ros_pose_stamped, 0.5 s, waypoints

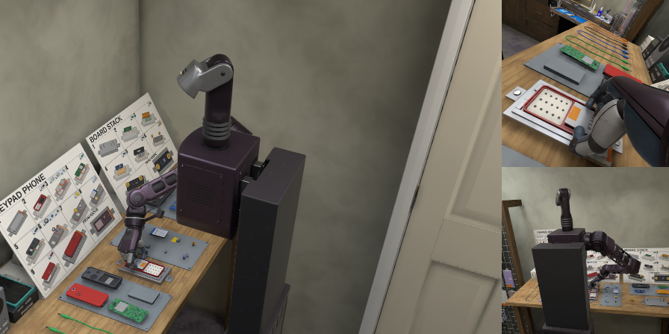R 301 -73 871, -32 3 -95, 3 100 2, 20, tips 14 16 91, 14 59 92, 5 37 57, -8 35 51, -18 34 46. Base. Camera -373 1086 2077, 25 -81 -53, -93 -34 9
pose: {position: {x: 0.3007, y: -0.0732, z: 0.8715}, orientation: {x: -0.015, y: -0.986, z: -0.014, w: 0.163}}
gripper: {position: 0.0196}
thumb: {thumb_x: 0.0138, thumb_y: 0.0160, thumb_z: 0.0909}
index: {index_x: 0.0142, index_y: 0.0594, index_z: 0.0924}
middle: {middle_x: 0.0050, middle_y: 0.0370, middle_z: 0.0574}
ring: {ring_x: -0.0081, ring_y: 0.0349, ring_z: 0.0509}
little: {little_x: -0.0183, little_y: 0.0340, little_z: 0.0460}
base: {forward: 0.0000, left: 0.0000, turn_left: 0.000}

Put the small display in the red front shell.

pose: {position: {x: 0.3016, y: -0.0729, z: 0.8716}, orientation: {x: 0.000, y: -0.987, z: -0.014, w: 0.157}}
gripper: {position: 0.0158}
thumb: {thumb_x: 0.0136, thumb_y: 0.0174, thumb_z: 0.0900}
index: {index_x: 0.0141, index_y: 0.0553, index_z: 0.0906}
middle: {middle_x: 0.0050, middle_y: 0.0370, middle_z: 0.0573}
ring: {ring_x: -0.0085, ring_y: 0.0345, ring_z: 0.0511}
little: {little_x: -0.0181, little_y: 0.0341, little_z: 0.0459}
